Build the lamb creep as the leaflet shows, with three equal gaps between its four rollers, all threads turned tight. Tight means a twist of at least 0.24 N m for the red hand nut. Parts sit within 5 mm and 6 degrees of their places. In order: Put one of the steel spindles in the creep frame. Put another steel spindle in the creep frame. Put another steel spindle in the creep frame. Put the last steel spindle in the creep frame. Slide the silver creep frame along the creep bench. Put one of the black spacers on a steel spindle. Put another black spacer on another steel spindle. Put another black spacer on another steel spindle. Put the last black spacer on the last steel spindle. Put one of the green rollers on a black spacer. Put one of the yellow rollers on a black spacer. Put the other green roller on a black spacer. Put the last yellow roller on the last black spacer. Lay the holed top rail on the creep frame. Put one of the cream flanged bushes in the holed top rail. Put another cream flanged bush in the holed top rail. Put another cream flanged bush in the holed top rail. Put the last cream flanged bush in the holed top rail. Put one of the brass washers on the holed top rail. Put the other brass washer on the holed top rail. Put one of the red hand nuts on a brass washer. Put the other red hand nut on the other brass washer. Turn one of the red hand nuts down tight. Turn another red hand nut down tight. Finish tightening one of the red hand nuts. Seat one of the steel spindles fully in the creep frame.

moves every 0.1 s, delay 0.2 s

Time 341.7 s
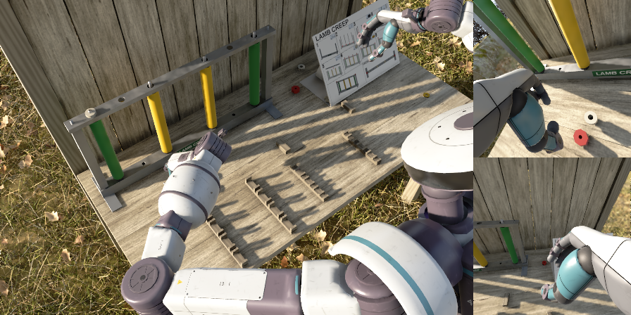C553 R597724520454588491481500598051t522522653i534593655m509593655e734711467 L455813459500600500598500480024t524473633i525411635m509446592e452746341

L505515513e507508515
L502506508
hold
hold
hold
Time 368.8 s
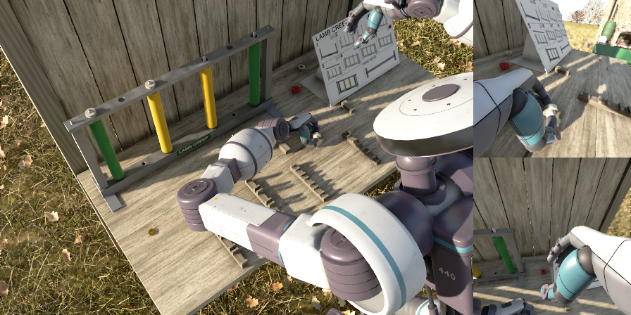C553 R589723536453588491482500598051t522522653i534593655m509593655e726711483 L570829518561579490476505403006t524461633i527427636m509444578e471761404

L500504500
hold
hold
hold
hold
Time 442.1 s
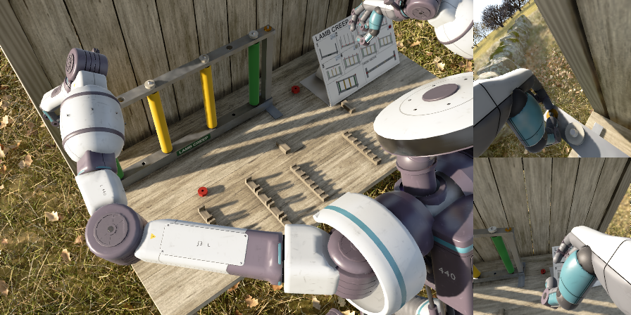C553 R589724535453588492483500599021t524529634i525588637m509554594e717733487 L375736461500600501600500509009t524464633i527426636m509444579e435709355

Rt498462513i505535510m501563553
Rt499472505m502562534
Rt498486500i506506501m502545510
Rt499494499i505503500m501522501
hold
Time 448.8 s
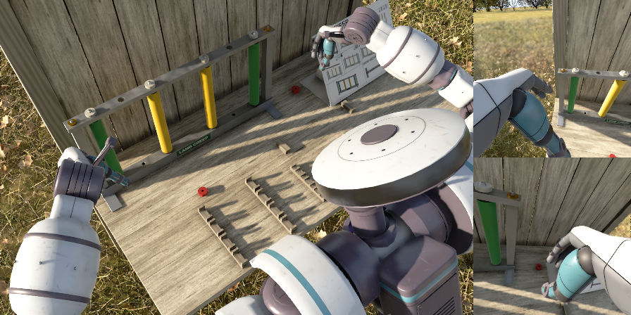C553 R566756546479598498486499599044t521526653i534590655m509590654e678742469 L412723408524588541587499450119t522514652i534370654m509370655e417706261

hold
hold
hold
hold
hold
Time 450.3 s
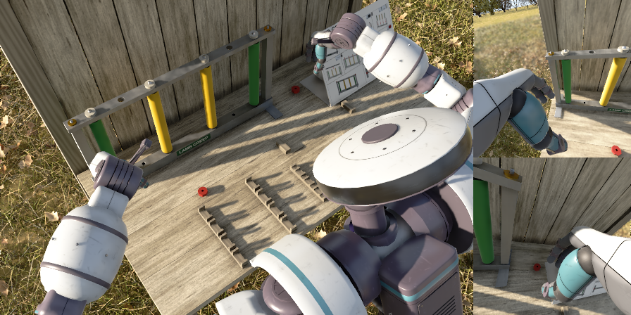C553 R562769555487599498485500599044t521526653i534590655m509590654e669750472 L424747419518593531588499452083t521494653i534391655m509391655e411715277

R493523515501500496500 L521539518494499503500t500490500i500511500m500511500e493520537
R492524515501500496500 L522541518494499503500t500491500i500511500m500511500e495524539
R493524515501500497500 L522540518495499503500t500491500i500505500m500505500e497524539
R493524514501500497500 L522540517495499503500t500493500i500505500m500505500e499523540
R494524514 L521539517494499503500t500500499m500502500e500523540
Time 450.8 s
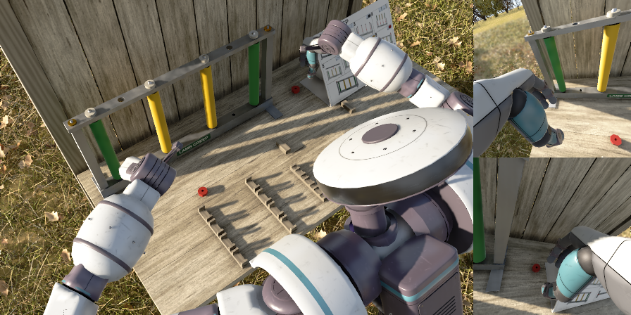C553 R559782563494600499485500599044t521526653i534590655m509590654e660755475 L435767428512597522589499454052t521479653i534407655m509407655e408726296

R494524513501500498500 L521540518494499503500t500497499i500506499m500505499e502524541
R495525513501500498500 L521541518494499503500t500499500i500501500m500501500e505525542
R495525513501500498500 L522540518495499504500i500501500m500501500e506524540
R494526512 L522540518495499504500t500495500i500502500m500502500e508524539
R495525512501500499500 L522540518495499503500t500501500i500499500m501500500e510525538
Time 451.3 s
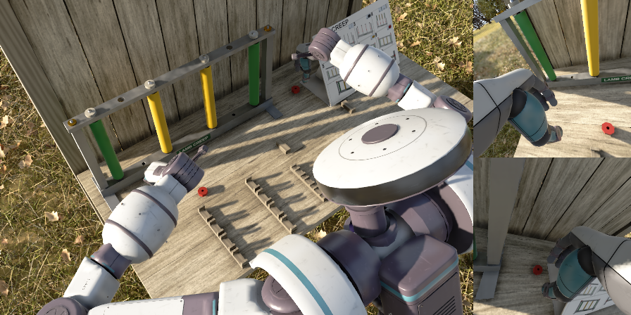C553 R555796570498600500485500599044t521526653i534590655m509590654e653759476 L446790437506599511590500456044t521475653i534410655m509410654e409738317

R496525511 L521539519495499503500t500500501i500499500m500499500e512524538
R496527511 L521540519495499503500t500501500e514524538
R496525511 L520537520495499503500m500499500e515522537
R497522509 L517532518496499502500e514519531
R498517507 L513525516498500501500e512514524
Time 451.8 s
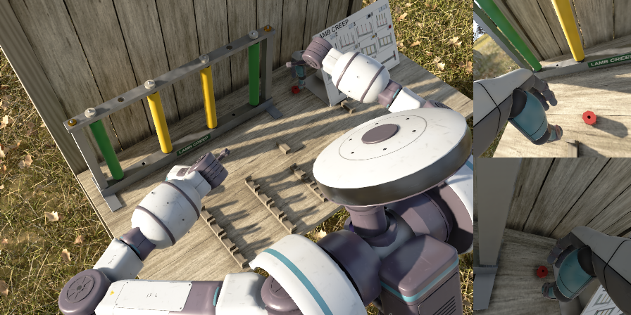C553 R553809576499600500485500599044t521526653i534590655m509590654e647764475 L457810447501600501591500458044t521474653i534410655m509410654e415751337

R498512504 L509516512
R499507503 L506509509
R500503501 L502504505
hold
L500500500
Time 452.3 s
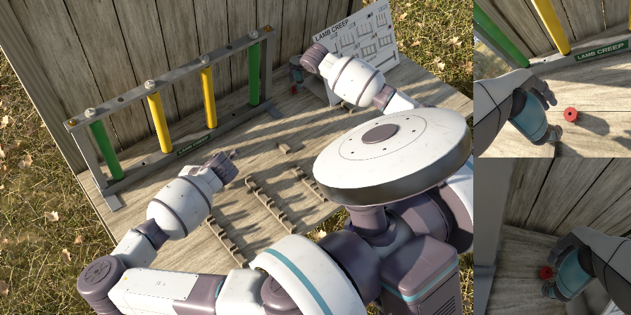C553 R552814578499600501485499599044t521526653i534590655m509590654e644766475 L460817452500600500591500458044t521474653i534410655m509410654e419755345

R500500500
R500501501
R500505504 L501503503
R501510507 L503507507
R501517511 L505512512
R501521513 L506514515
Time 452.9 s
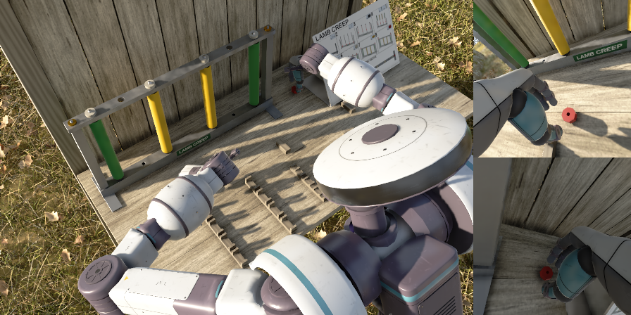C553 R553815579499600501485499599044t521526653i534590655m509590654e643766475 L460818453500600500591500458044t521474653i534410655m509410654e420756346

R501522511 L506515512
R501518507 L503513508
R500512503 L502510504
R500508501 L501506502
L500503500
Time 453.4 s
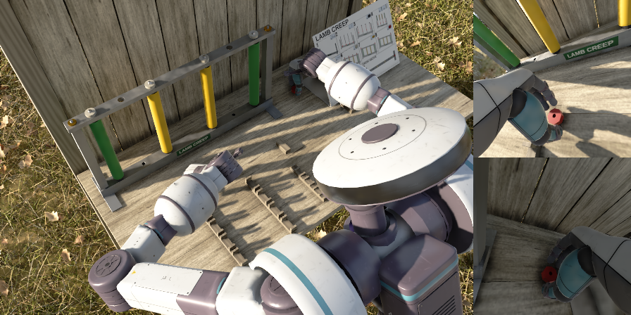C553 R553825584499600500485500599044t521526653i534590655m509590654e639769475 L463825459500600500591500458044t521474653i534410655m509410654e423760351

hold
L500500500
hold
Rt500503500i500498500m500499500 Lt500499500i500502500m500502500
Rt500506500i500495500m500496500 Lt500495500i500505500m500505500
Li500505500
Rt500505500i500495500m500496500 Li500505500m500505500
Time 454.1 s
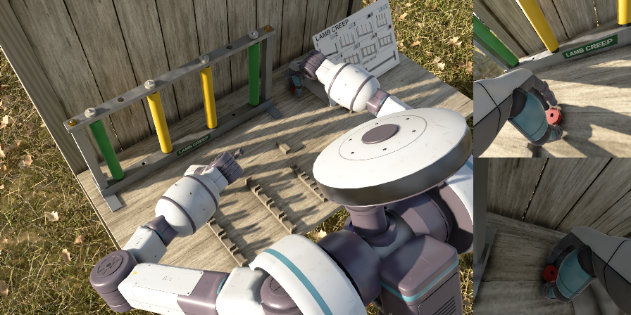C553 R553826584499600501485499599042t521527653i534589655m509590654e639769475 L463825459500600500591500458042t521474653i534411655m509410654e424761350

Rt500505500i500495500m500496500 Lt500497500i500505500m500505500
Ri500495500m500496500 Lt500497500i500505500m500505500
Rt500504500i500495500m500496500 Lt500496500i500505500m500505500
Rt500499500i500501500m500499501 Lt500501500i500506500m500505500
Rt501506498i499498499m500499499 Lt500496499i500502499m500502499
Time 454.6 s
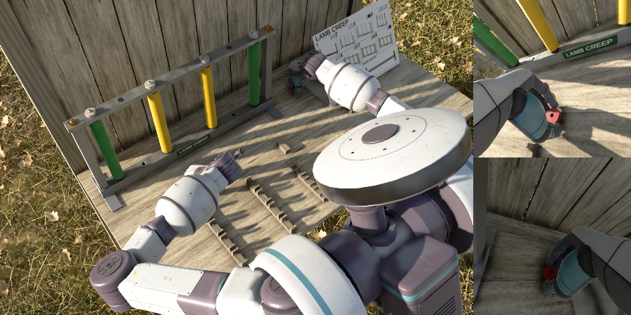C553 R553826584499600501485499599029t521533654i534582655m509583654e639769475 L463825459500600500591500458029t522468653i534419655m509419655e424761350

Rt501512497i499495499m500497499 Lt501490497i499503498m500503498
R500499500t501516496i499492498m500494498 L500498500t501483496i499504498m500504497e499496502
R498488498t501513497m500494498 L499488500t501486497e497492503
R496473496t501513497i499492498m500493498e504489505 L498475500500499500500i499506498m499506498e495488503
R494454494e506484508 L492461497500496500500e493484501
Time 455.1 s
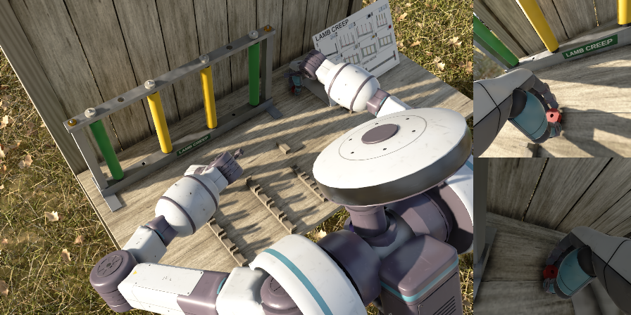C553 R553825584499600501485499599026t521536653i534581655m509583654e639769475 L462824459500600501591500458026t522466652i534420654m509419654e423759351

R493441492e505481509 L485450496500493500500e491480501
R494436491e504480510 L478446494499489500500i499506499m500506498e490479500
R495435492e502479511 L473448493499487500500e491479500
R499436495e501478511 L469450492499485500500e490479499
R504435499e501477512 L467451492499484500500e488470499
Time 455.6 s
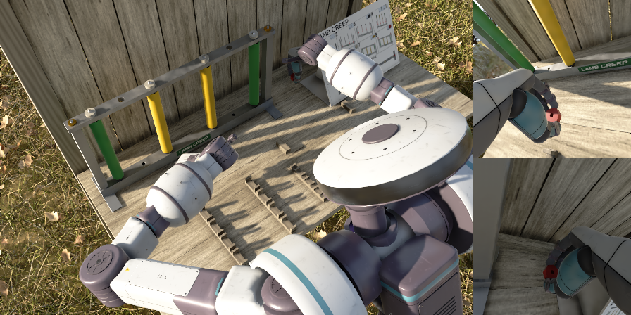C553 R550796580499600501485499599026t521535653i534581655m509583654e642760479 L454800457500600501596500471026t522466653i534420654m509419654e418750350

R506434502499497500500e501475512 L467452492499484500500e486455501
R507435503499492499500e501473511 L466452492500484501500e484442500
R502438502499485499500e500473511 L465452491500483500500e486436498
R496442501499478500500 L465452491499483500500e489436498
R491448500500475500500 L465452491499483500500e492437496
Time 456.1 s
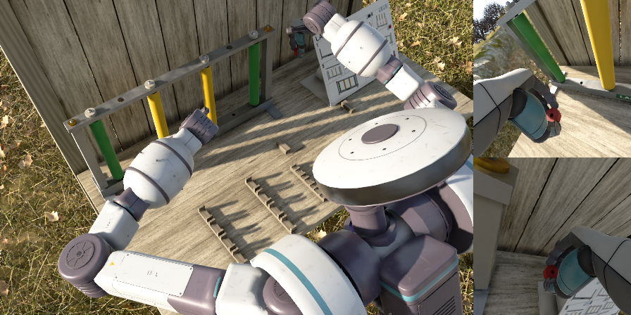C553 R552766580500600501478499597026t521535653i534581655m509583654e643747485 L439777452500600501600500496026t522466653i534420654m509419654e411726349

R488454500500474500500 L465452492499483500500e495438494
R485461500500474501500 L465452491499484500500e499440495
R482465501499474501500 L465451492499484500500e502439494
R481470500499474500500 L465453492500483500500
R480470500500474500500 L464453494500483500500
